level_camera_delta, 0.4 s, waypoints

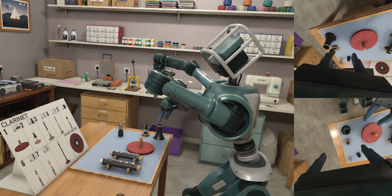R 82 309 1404, 0 100 0, -24 0 -97, 110. L 113 408 1252, -31 90 30, -68 1 -74, 56. Base. Camera 586, 1 23 97, 100 -6 0

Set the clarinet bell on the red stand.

R499500501500500500500 L505555599508512512500
